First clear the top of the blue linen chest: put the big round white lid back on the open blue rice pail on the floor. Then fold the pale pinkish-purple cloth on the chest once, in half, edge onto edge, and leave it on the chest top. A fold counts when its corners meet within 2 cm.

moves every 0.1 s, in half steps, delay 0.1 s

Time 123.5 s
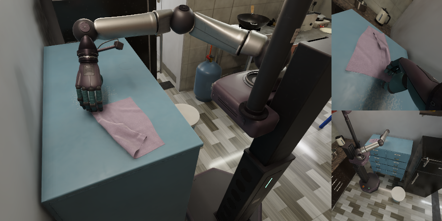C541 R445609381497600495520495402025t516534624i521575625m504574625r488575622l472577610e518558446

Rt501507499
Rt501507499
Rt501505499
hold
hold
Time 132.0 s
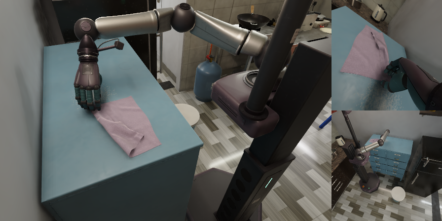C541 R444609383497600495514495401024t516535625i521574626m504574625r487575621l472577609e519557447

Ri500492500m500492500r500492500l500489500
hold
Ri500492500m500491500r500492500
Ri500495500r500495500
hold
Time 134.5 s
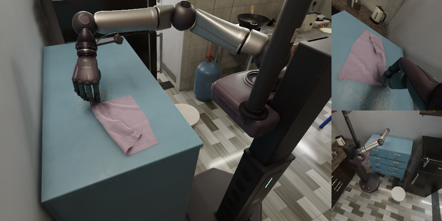C541 R444603382497600495514495401000t514543625i522552626m505549624r487547622l472549609e519555446

R503492497
hold
hold
hold
R507484499
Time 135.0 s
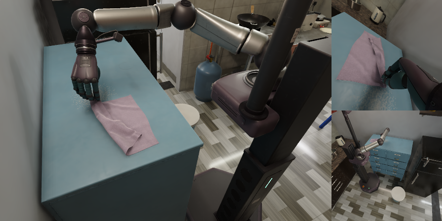C541 R444601382497600495514495401000t514543625i522552626m505549624r487547622l472549609e519554446

R511468501
R517456501
R524452501500502500500
R535456502500504500500
R545462504500506500500
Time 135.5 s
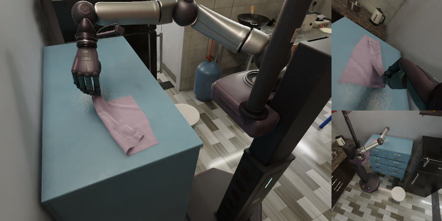C541 R446595382497600495513495401000t514543625i522552626m505549624r487547622l472549609e521551447

R552472509500506500500e535480544
R556484513
R555496516500504500500
R551502517
R540506513
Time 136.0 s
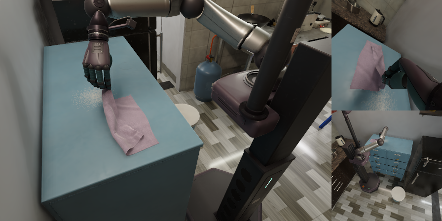C541 R455591384497600495510495401000t514543625i522552626m505549624r487547622l472549609e528546455

hold
hold
hold
hold
hold
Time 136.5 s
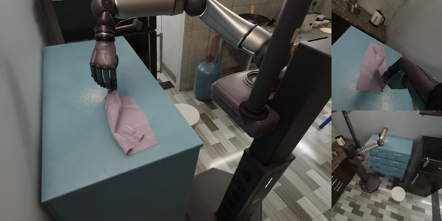C541 R459592386497600495509495401000t514543625i522552626m505549624r487547622l472549609e531545459

R513504510
R524512519
R532518528
R534522531
R533528530
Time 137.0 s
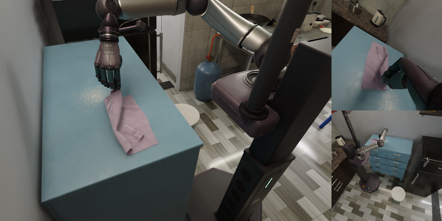C541 R462594389497600495509495401000t514543625i522552626m505549624r487547622l472549609e533545462

R529532525
R527536522
R522536520
R517526514
hold
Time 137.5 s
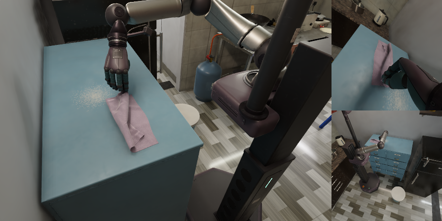C541 R467601394497600495509495401000t514543625i522552626m505549624r487547622l472549609e538547468

hold
R504500499
hold
hold
R506508500
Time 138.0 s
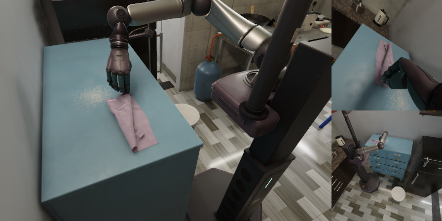C541 R467602394497600495509495401000t514543625i522552626m505549624r487547622l472549609e539548469

R510516502
R513524502
R514526504
hold
hold
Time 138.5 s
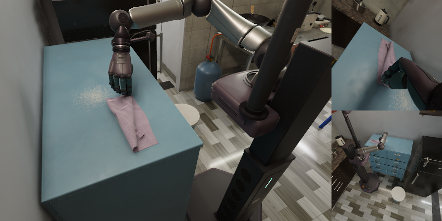C541 R469606395497600495509495401000t514543625i522552626m505549624r487547622l472549609e539549470

R504504499
hold
hold
hold
Ri498489496l500501500
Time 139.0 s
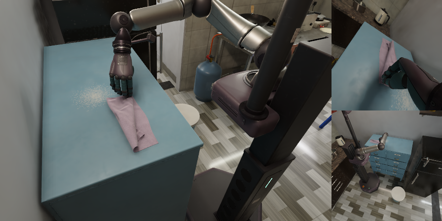C541 R469607395497600495509495401000t514543625i522552626m505549624r487547622l472549609e540549470

R504496499t502509497i499495498m499503500r500505500l499505501e498508501
R504494499t502494499i499506499m499511501r500510500l499513501
R503488500t502486500i500514500m500515502r499519500l499520501
R503468497t502482500i500515500m500511501r500513500l500514500
R505450493501502502500i500511499m500509500r501509500l501505499
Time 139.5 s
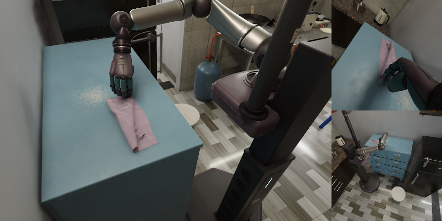C541 R469606395497600495509495401011t515535624i521561626m504561626r487561622l471565610e540550471

R513444468501512502500t500494500i500504500r501505500l501503499
R523450441501524502500
R531462416501536502500
R537474401503542503500i500499499
R539484394503546503500i500499499e517420465
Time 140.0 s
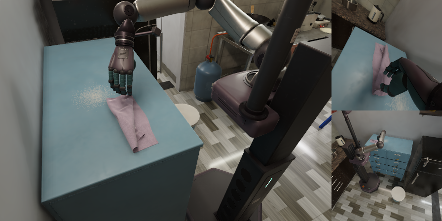C541 R472597387496600496496496400027t515525624i521568626m504567625r488568622l472570609e542542469

R540492393501546504500
R539498391501546504500
R540506393501546504500
R539514391501548504500
R539520391501548504500
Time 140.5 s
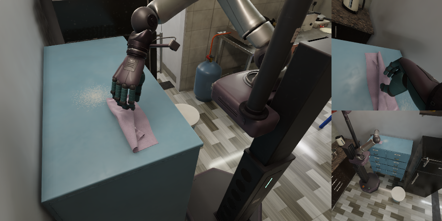C541 R479597366493600500466498406027t515526624i521567625m504567625r488568622l472570609e545524458

R539524391501548504500
R537522398501544504500
R527512427500532503500
R518502459
hold
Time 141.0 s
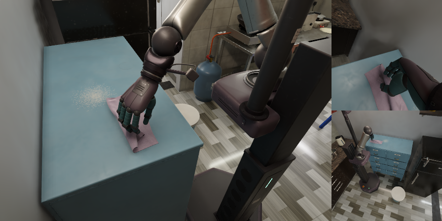C541 R485601347492600504440498420027t515526624i521567625m504567625r488568622l472570609e551502427

hold
hold
hold
R506512510503510497500
R510524521506518495500
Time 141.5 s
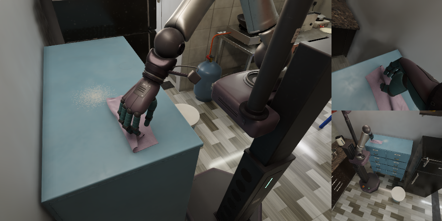C541 R485601346492600504439498420027t515526624i521567625m504567625r488568622l472570609e551501425

R510532521507518496500
R506530513
R501526504
R498522501
R497514500
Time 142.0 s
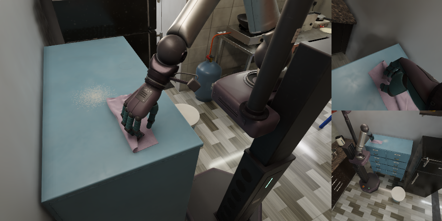C541 R486607349494600507433502426027t515526624i521567625m504567625r488568622l472570609e553499419

hold
R500502500
hold
hold
hold
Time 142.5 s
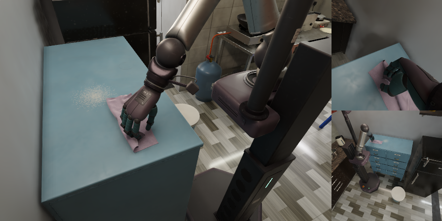C541 R486608349494600508433502426027t515526624i521567625m504567625r488568622l472570609e552500418

hold
hold
R501498502
hold
hold
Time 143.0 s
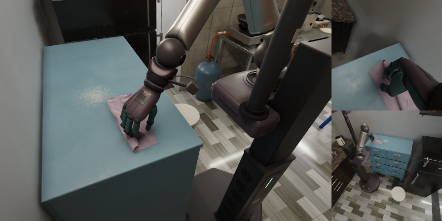C541 R486608349494600508433502426027t515526624i521567625m504567625r488568622l472570609e552500418

hold
R500498500t500505500i500496500m500495500r500495500l500495500
R497498497
R495500494t500505500i500496500m500495500r500495500l500494500
R495500491t500505500i500496500m500495500r500495500l500494500
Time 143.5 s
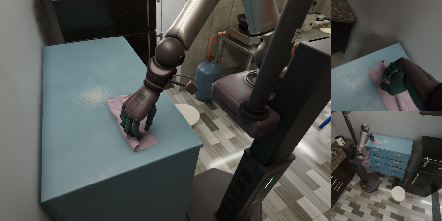C541 R485608349494600508433502426018t515530624i521563625m504563625r488563622l472565609e551500418

R495500491t500505500i500496500m500495500r500495500l500494500
R496498493t499505500i500496500m500495500r500495500l500494500
R496498495t499505500i500496500m500495500r500495500l500494500
R497498497t500505500i500496500m500495500r500495500l500494500
Rt500505500i500496500m500495500r500495500l500494500
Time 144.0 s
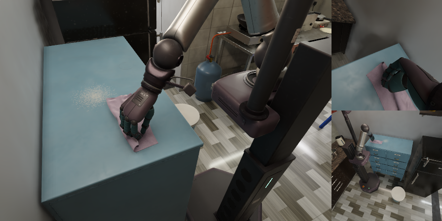C541 R484608347494600508433502426005t515537625i521558625m504556625r488557622l472556610e550500417

Rt500505500i500496500m500495500r500494500l500494500
Rt500506500i500495500m500495500r500494500
Rt500506500i500495500m500494500r500494500
Rt500506499i500494499
R503498500t500506499i500493499
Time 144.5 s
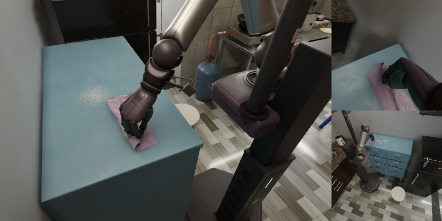C541 R483608347494600508433502426000t515541626i521553626m504549626r488548622l472549610e550501417

R503492500t500508498m500497499
R506484500t501514496i499492498m501496498
R507476499t502520493i498490496m501495497
R510470497t502520493i498490496
R512468493
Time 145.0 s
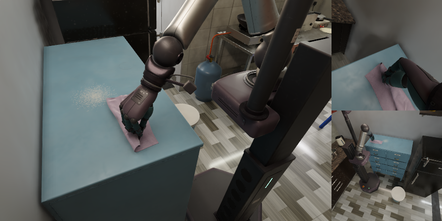C541 R484606347494600508433502426000t514544625i521552626m504548626r488547622l472549610e551500418

R514468491
R510476494
R507486496
hold
hold
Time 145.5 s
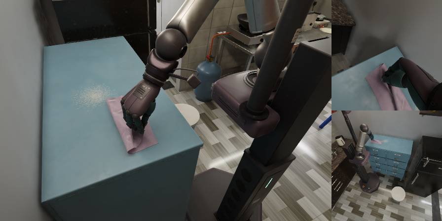C541 R485601346494600508433502426000t514546625i521552626m504548626r488547622l472549610e554499419

hold
R510500497499506496500
R516500494498512494500
R521502490499516493500
R524502491499518493500
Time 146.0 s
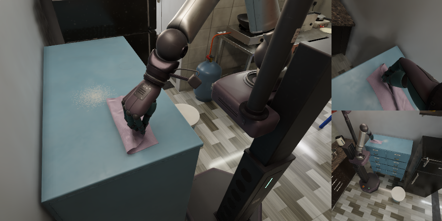C541 R487601345496600507430503428000t514546625i521552626m504548626r488547622l472549610e554498418

R525502489499520493500
R524502491498518494500
R518500493499514496500
hold
hold
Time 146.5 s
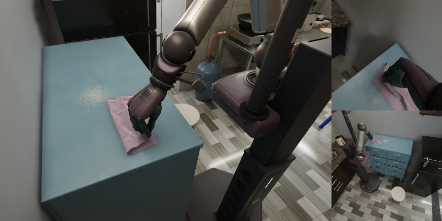C541 R491602343501600507423505437000t514546625i521552626m504548626r488547622l472549610e558496412

hold
hold
R508506501
R513514502
R517520501
